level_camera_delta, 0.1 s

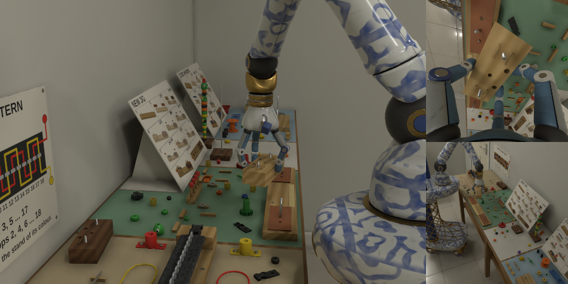R 113 366 1083, 0 100 0, -89 0 45, 59, tips 0 -48 147, 25 21 145, -25 21 145. Base. Camera 503, 0 27 96, 100 1 0

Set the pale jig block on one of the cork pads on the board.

R497500480500470500486t500518496i495489497m505488497
